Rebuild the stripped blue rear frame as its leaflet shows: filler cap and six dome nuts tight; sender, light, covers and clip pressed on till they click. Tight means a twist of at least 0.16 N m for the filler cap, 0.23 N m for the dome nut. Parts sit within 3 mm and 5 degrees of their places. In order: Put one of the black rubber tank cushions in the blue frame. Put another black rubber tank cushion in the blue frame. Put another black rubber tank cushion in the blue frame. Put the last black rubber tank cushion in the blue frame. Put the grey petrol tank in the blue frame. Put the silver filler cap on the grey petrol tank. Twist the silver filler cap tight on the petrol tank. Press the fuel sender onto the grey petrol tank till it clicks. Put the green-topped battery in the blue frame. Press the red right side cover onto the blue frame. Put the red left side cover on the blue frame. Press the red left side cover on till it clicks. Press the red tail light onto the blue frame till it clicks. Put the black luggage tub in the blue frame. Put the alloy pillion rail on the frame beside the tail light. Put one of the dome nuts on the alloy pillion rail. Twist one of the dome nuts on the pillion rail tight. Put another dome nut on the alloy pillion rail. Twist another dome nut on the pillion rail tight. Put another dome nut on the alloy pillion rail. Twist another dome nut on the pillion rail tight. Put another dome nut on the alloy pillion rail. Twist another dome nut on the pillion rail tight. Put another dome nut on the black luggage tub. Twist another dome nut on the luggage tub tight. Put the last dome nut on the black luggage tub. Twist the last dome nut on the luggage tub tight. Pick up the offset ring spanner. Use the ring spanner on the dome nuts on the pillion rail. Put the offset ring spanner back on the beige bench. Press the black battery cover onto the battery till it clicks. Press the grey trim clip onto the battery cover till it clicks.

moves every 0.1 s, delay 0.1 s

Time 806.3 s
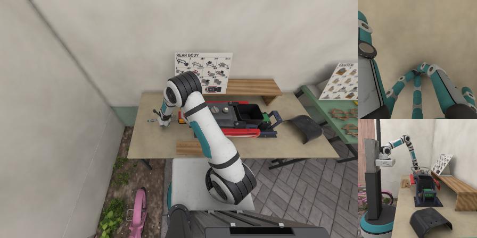C557 R467721384482595526598519500156t500375623i513496648m569595629r490513646l484496647e505572327 E500557

hold
Ri502500499r501500499l501500500
Rr501502498
Ri501500498r500504499
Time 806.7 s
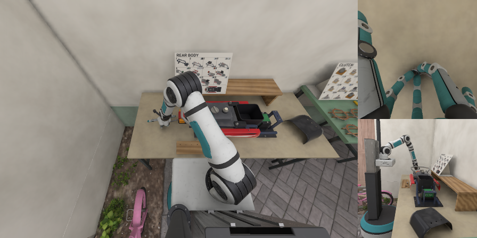C557 R467721384482595525598519500156t500375623i515495647m569595629r491513647l485494647e505572327 E500557

Ri499501498r500504499
R501501498501500500500i498502498r500502499l500501500
R502500497505500501500i497502500r500499500l499501500
R503500496509500503500
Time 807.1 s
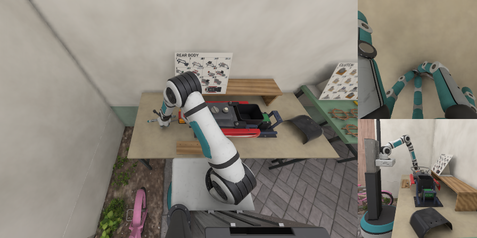C557 R467722384482595527598519501157t500375623i515495646m569595629r491516645l485495646e505572327 E500557

R503499495511500504500
R503499494511500503500i498500500r500498501l500499500
R503500494511500503500i496500499
R503500496510500503500r500498500
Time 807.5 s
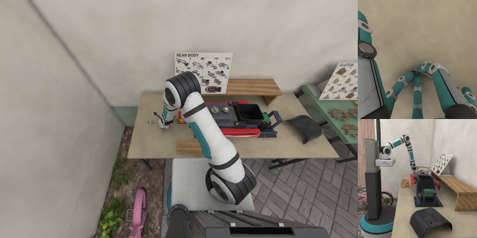C557 R467721382477589541597523504157t500375623i515495647m569595629r490514647l484495647e504571326 E500557

R502499497506500502500i495501498r500497499
Ri495502497
Ri495503497r501497499l501501500
Ri495504497r502497499
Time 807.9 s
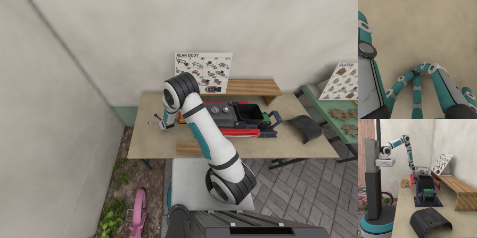C557 R468721382475585547597525506156t500375623i513495647m569595629r490513647l484495647e503571325 E500557

Ri492506497r503498499l503502499
Ri494506499r504498498
Rr504499498l504501498
R501500499i493505498
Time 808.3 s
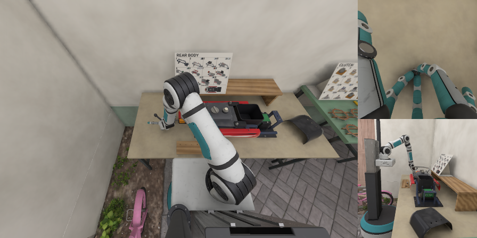C557 R468721382475585547597525506156t500376623i513496648m569595629r491513647l484495647e503571325 E500557

Ri490505496l504500497
Ri486505493r501499499
hold
hold
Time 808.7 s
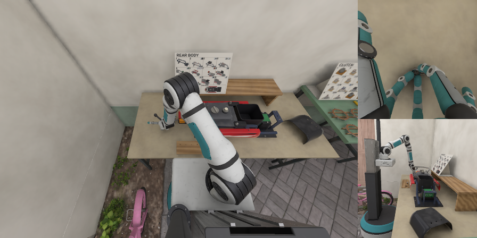C557 R468721382475585547597525506156t500376623i513497650m569595629r492513646l484495646e502571325 E500557

hold
hold
R502500498505500502500
R502500497510500504500
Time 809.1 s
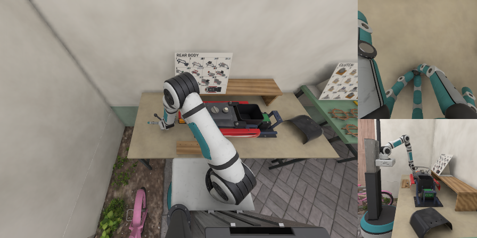C557 R468721382475584548597525506156t500376623i512497649m569595629r491513646l484495646e502571325 E500557

R502500496511500505500
R502500496510500504500
R502499497507500502500i500499498r500499501l502500500
R502499497503500501500i502497499l504500500
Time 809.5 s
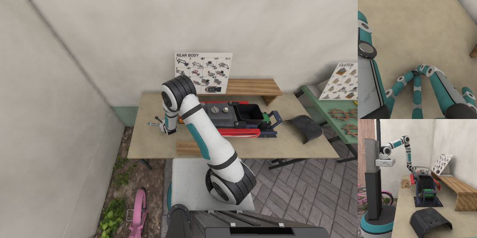C557 R468721381471574560595529510157t500376623i511497648m569595629r490514647l484495646e500574326 E500557

R501500497i504496500r501497500l504501501
R501499497i500498498r502497499l502501500
Ri496501497r501499499l499500500
Ri492504496r500501500
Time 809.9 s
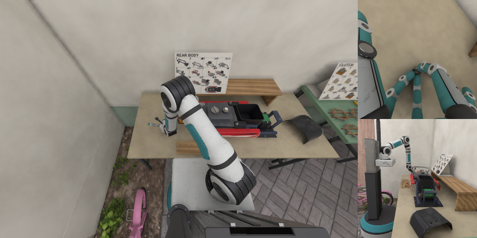C557 R468721380470574560595530510155t500376623i513494647m569595629r491511647l487495647e500575326 E500557

Ri494505498
Ri498503500
Ri498504501r500501500
R501499499
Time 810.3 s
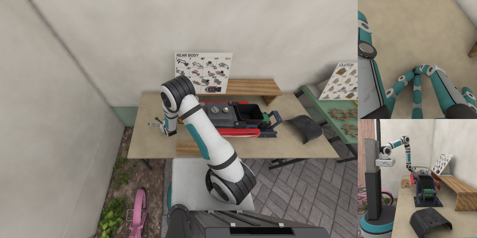C557 R468720380470574561595530511156t500376623i509496646m569595629r491513647l485495647e500574326 E500557

R501500499i498504500
Ri499504499
Ri499504498
Ri500503498
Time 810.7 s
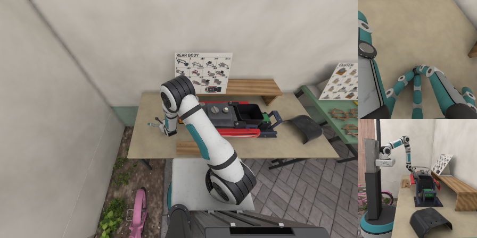C557 R468720380470574561595530511156t500376623i509497648m569595629r491513647l485495647e500574325 E500557

Ri502502499
Ri502501499
Ri501500498
Ri498499498
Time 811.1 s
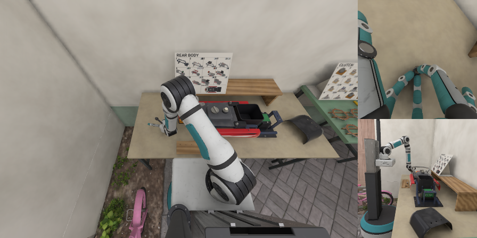C557 R468721380470574561595530511156t500376623i512498647m569595629r491513647l485495647e500574325 E500557

Ri496499499
Ri495498500
Ri492499499
R500499501497500499500i492500499
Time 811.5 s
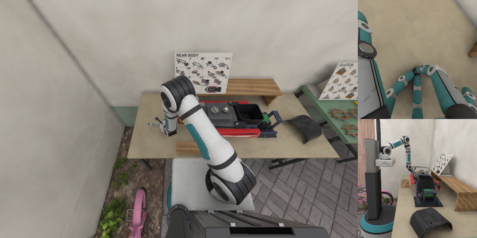C557 R468721380470574561595530510156t500376623i510496646m569595629r491513647l485495647e500575326 E500557

R499499502493500497500
R499499502491500496500i493502497
R499499502491500497500i495504496
R500500503491500497500i500504498r499500500
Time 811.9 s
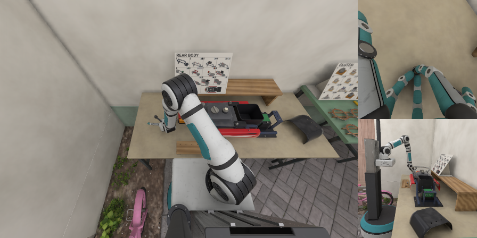C557 R468720381473580553596527508156t500376623i508496648m569595629r491513647l485495647e501572325 E500557

R500500503490500497500i505504499
R500498503489500496500i507504500r498499499
R500496503487500496500i506505499
R500495502486500496500i502503499r499500500
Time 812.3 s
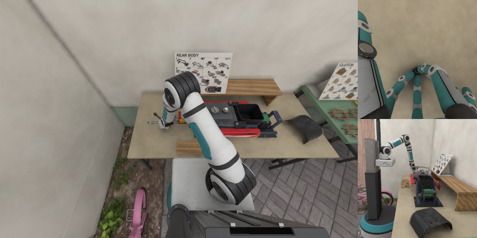C557 R467720382478589541597523504156t500376623i514498647m569595629r490513646l485495647e503570325 E500557

R500495501485500496500i495500498
R500496500489500497500i495497500r501501501
R501497500495500498500
hold
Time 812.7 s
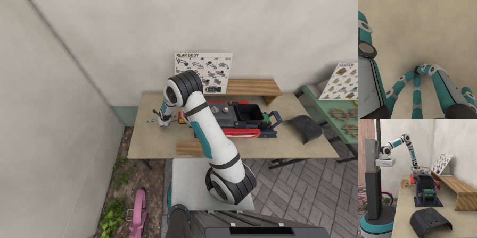C557 R467719382482595524598518501156t500376623i511498646m569595629r490513647l485495647e505570326 E500557

Ri499499500
Ri503498500
Ri507497500
Ri507497500
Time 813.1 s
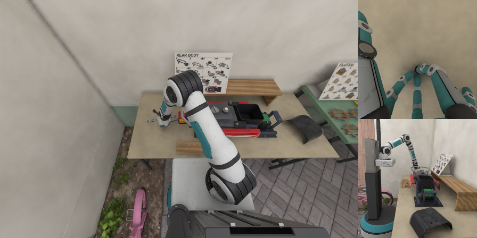C557 R467719382483596524598518501156t500376623i512496646m569595629r490513647l485495647e505570326 E500557

Ri507497500
Ri507498500
Ri508498500
Ri508498500
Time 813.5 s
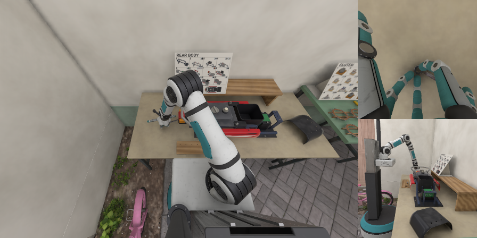C557 R467719382483596524598518501156t500376623i520494646m569595629r490513647l485495647e505570326 E500557

Ri509497501
Ri508497501
hold
hold
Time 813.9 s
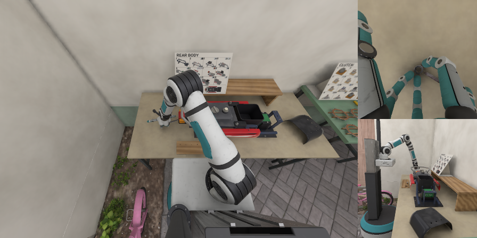C557 R467719382483596524598518501156t500376623i530490647m569595629r490513647l485495647e505570326 E500557

R502501500494500498500
R502504501487501497500
R501505502484501496500
R500505501485500496500
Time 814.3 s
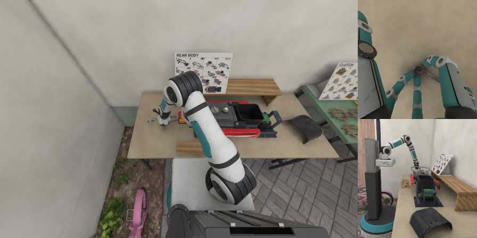C557 R468721382486598512599515498156t500376623i531490647m569595629r490513647l485495647e506572328 E500557

R500504501486500496500
R501503501488500497500
R501501500493500498500
hold
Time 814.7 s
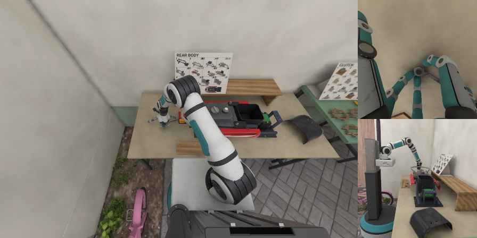C557 R468723382491599493600509496156t500376623i531490647m569595629r490513647l485495647e506580332 E500557

R501499498499500500500
Ri500501500
Ri499501499
R501499500501499500500
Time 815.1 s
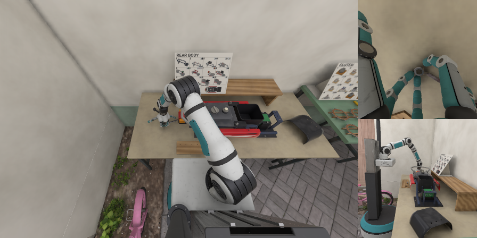C557 R468723382491599492600508496156t500376623i531490647m569595629r490513647l485495647e506580333 E500557

R501495498503497501500i499501499
R500489497505495502500i500500501
R500487498507496502500
R500489502507498502500
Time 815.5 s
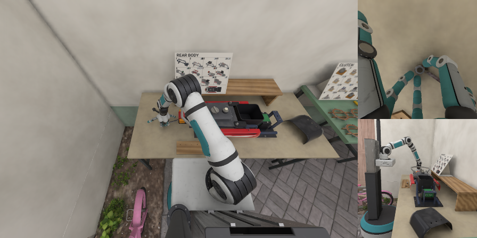C557 R468720382490599497599510501156t500376623i531490646m569595629r490513647l485495647e506577331 E500557

R499494505505500502500
R498498507
R500502502501500501500
R501503497
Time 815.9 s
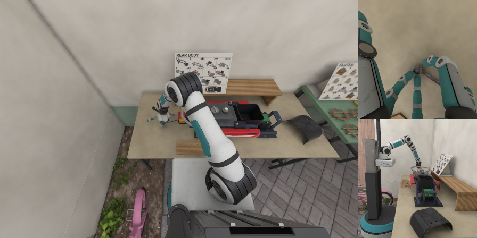C557 R467719384488599503599512502156t500376623i531490647m569595629r490513647l485495647e506575330 E500557

R502503495500500500500
R502503495r501500500
R502503495499500499500
R502503495
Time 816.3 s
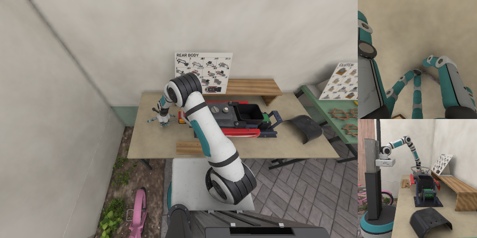C557 R467720383488599503599512502156t500376623i531490647m569595629r491513647l485495647e506575330 E500557

R502503497498500499500
R501503498496500499500
R501502499494500499500
R501502499494500498500
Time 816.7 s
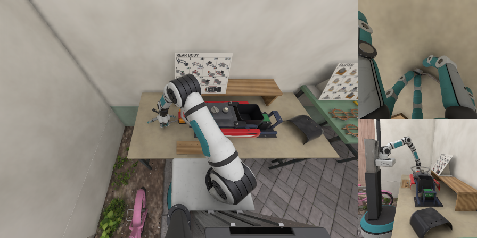C557 R468722382490599497599510502156t500376623i531490647m569595629r491513647l485495647e506578331 E500557

Rr499500500
R501499499499500500500
Ri501499500
hold
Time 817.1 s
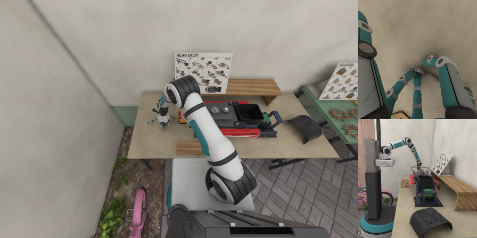C557 R468722381491599493600509501156t500376623i531490647m569595629r490513647l485495647e505579332 E500557

Ri492502500
Ri493502501
Ri493503501
Ri492503500
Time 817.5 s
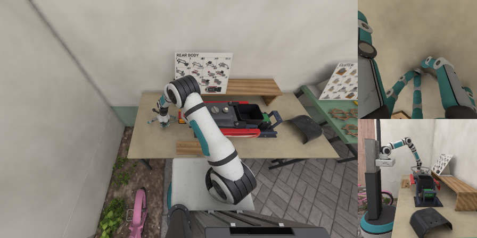C557 R468722382491599494600509501156t500376623i526491648m569595629r490513647l485495647e505579332 E500557

Ri492503500
Ri492503500
Ri493502498
Ri493502497
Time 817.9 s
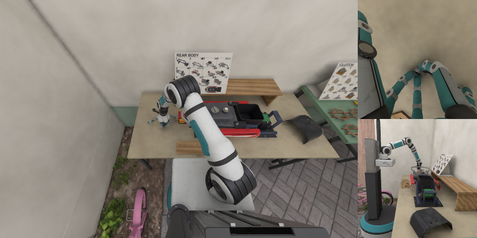C557 R468722382491599494600509501156t500376623i517495648m569595629r490513647l485495647e505579332 E500557

Ri495501496
Rr501500500
Ri500500498
Ri504499500
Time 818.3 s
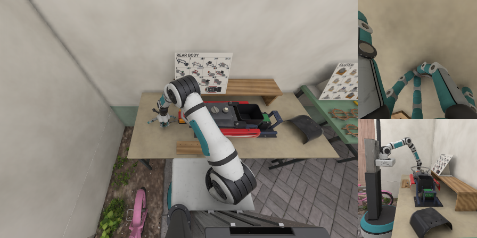C557 R468722381491599493600509501156t500376623i512496645m569595629r490514647l485495647e505579332 E500557

Ri506499502
Ri508499504
Ri503500503
Ri499500502
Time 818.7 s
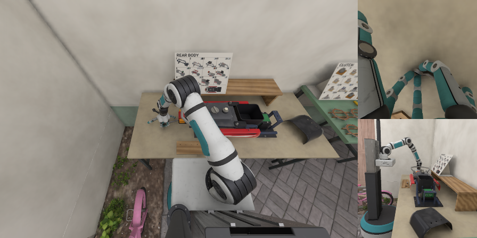C557 R468722382491599494600509501156t500376623i520494648m569595629r491514647l485495647e505579332 E500557

R501499499501500500500i496500499
R501499498507500502500i494501498
R501499497513500504500
R501498496517500505500i497501498
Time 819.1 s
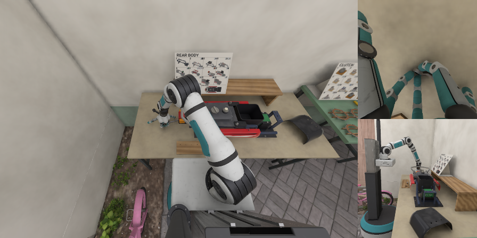C557 R468723381489599500599511502156t500376623i516495647m569595629r491514647l485495647e506578331 E500557

R501497495517499504500r500499500
R501497497511499503500i499500498r500499499
Ri501499499
Ri502499501
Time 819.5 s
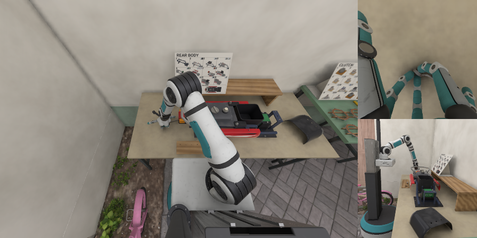C557 R468722381484597519599515505156t500376623i514495645m569595629r490513647l485495647e505572328 E500557

hold
Rr500501501
Ri493503499
Ri493503499
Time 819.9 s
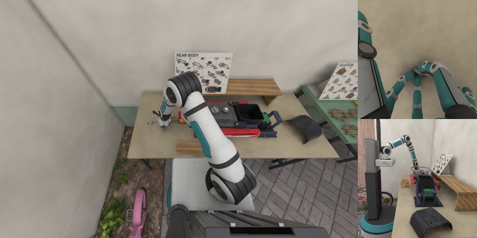C557 R468722381484597519599515505156t500376623i516495647m569595629r490513647l485495647e505572327 E500557

Ri494502500
Ri494502500r501499499
R501499499i493502499r502499499
Ri493502498r503498498
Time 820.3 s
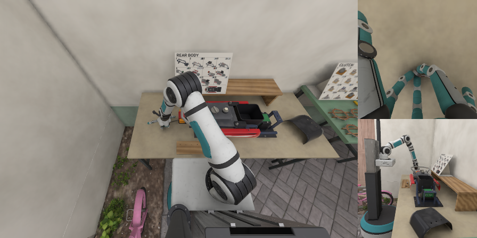C557 R468722381484597519599515505156t500376623i509497647m569595629r490513647l485495647e505572327 E500557

hold
R501499499i497500497r504498498l500500499
Ri502498499
Ri507496501r504499499
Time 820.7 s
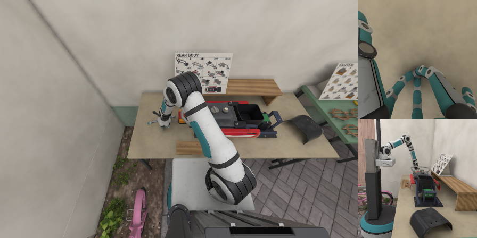C557 R468722381484597519599515505155t500376623i507498646m569595629r491512646l485495647e505572327 E500557

hold
Ri500500501r497502502
Ri496503499r495503503
Ri493504499r499500500l502501500
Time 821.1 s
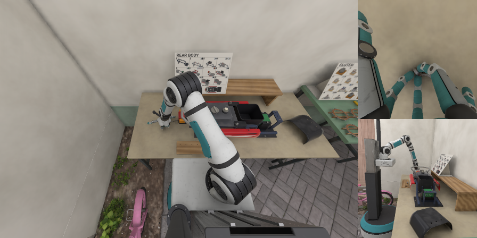C557 R468722381484597519599515505155t500376623i512495648m569595629r491513647l485495646e505572327 E500557

Ri496502499r502499499
Ri496501499r505498497
Ri495501497r508497496l501500500
Ri494501496r509496495
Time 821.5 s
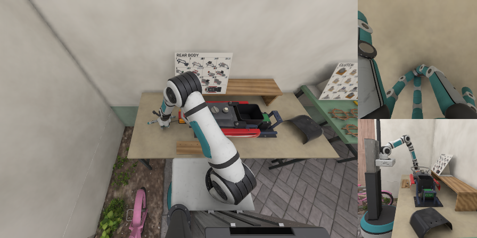C557 R468722381484597519599515505155t500376623i509497648m569595629r491513646l486496646e505572327 E500557

Ri494501496r509496495
Ri494501495r508496496
Rr506496497
hold
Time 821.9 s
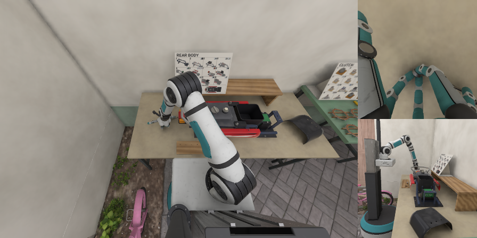C557 R468722381484597519599515505153t500376623i507496646m569595629r496512644l486496646e505572327 E500557

hold
R502499497506500502500
R502499495513500504500
R503499494516500505500
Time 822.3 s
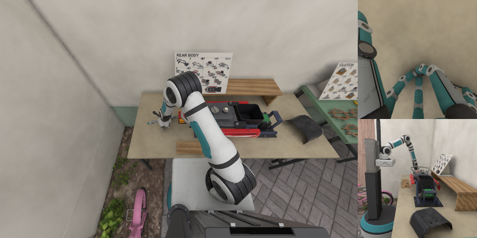C557 R468722381482595524598517506153t500376623i508496645m569595629r497512644l486496646e505572327 E500557

R503499495517499505500
R503499495516499505500
R503499495516500505500
R502498495515500505500
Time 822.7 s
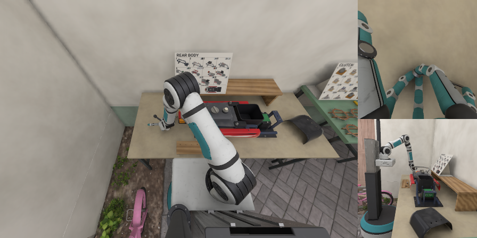C557 R468722380476586545597522511153t500376623i507496645m569595629r496512645l486496646e503571325 E500557

R502499495514499505500
R502499496514499505500
R502498496513500505500
R502498497508500503500
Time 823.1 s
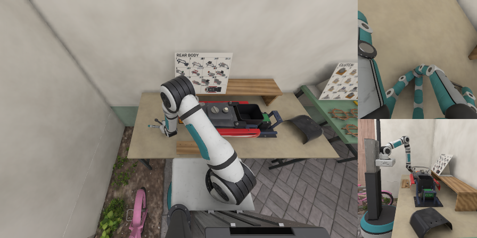C557 R469721379470573562595526517153t500376623i507496645m569595629r496512645l486496646e499575325 E500557

hold
hold
hold
R501496498502500501500
R501494497504500502500
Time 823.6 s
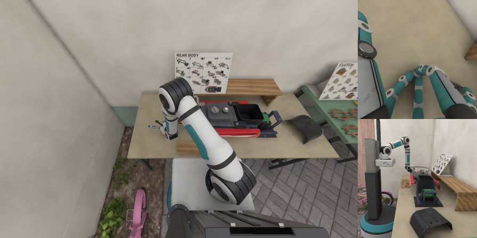C557 R469721378468569565595527518153t500376623i507496645m569595629r496512645l486496646e498577326 E500557

R501495497
hold
hold
hold
Ri492506495r495506500l498499500
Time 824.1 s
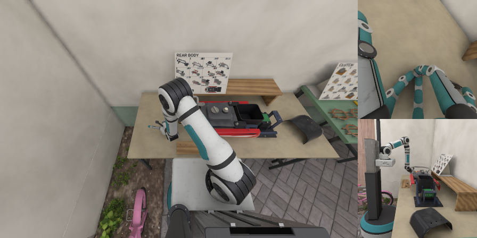C557 R469719378467566567594528519153t500376623i507496645m569595629r496511645l486496646e498577325 E500557

Ri489508493
Ri490509493r496507500l498499500
Ri489508492r497507499l499498500
Rr499506499l502496499
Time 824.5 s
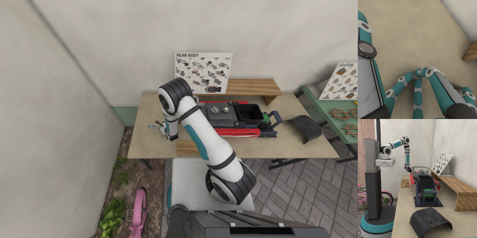C557 R469719378467566567594527519158t500376623i503500643m569595629r490517645l482497647e498577325 E500557

Ri491502494r502502498l506495498
Ri504493503r505493500l503501499
Ri508488505r505494501
Ri507486504l499505501
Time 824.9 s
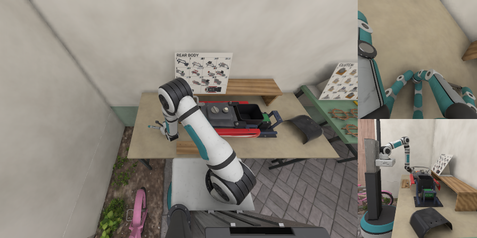C557 R469719378467566567594527519158t500376623i499503640m569595629r488521645l485492646e498577325 E500557

Ri507487503r504497500l500507500
Ri502497501r503497499l501507499
Ri497508499r503496500l502506499
Ri495510498l501499499
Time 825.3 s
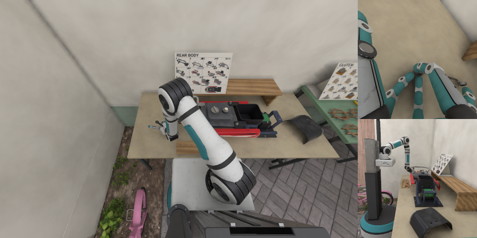C557 R469719378467566567594527519157t500376623i508488645m569595629r492517646l484498647e498577325 E500557

Rl500496500
Ri497503498l500495500
hold
hold
